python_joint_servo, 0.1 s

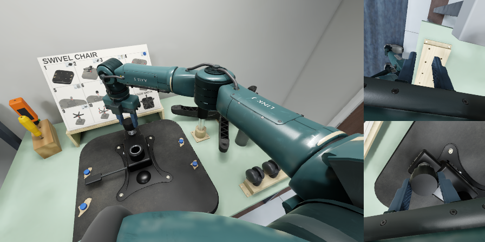R joints 84 1 -88 50 -95 88 -95, 571 -1 179, 0 0 -100, -59 -81 0, 47. L joints 46 121 -77 131 90 -56 -78, 197 473 160, 0 0 -100, 100 0 0, 30. Torso joints 256. Base. Head -22 44. Camera 105 -31 588, 67 -28 -69, -38 -92 0
right.servo_j([1.471, 0.017, -1.535, 0.866, -1.664, 1.529, -1.658])
right.gripper.move(0.047)
left.servo_j([0.807, 2.119, -1.352, 2.280, 1.570, -0.983, -1.366])
left.gripper.move(0.030)
torso.move(0.256)
base.move(0.000, 0.000, 0.000)
head.move(-0.391, 0.763)

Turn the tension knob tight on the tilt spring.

right.servo_j([1.465, 0.011, -1.521, 0.850, -1.680, 1.542, -1.171])
right.gripper.move(0.037)
left.servo_j([0.807, 2.119, -1.351, 2.280, 1.571, -0.985, -1.365])
head.move(-0.389, 0.764)
